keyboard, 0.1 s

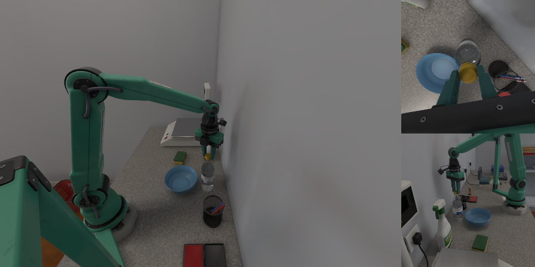R 36 392 468, 1 100 0, 83 0 -56, 30. Camera 610, 0 51 86, 100 0 0

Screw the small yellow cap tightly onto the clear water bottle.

> r2 x10
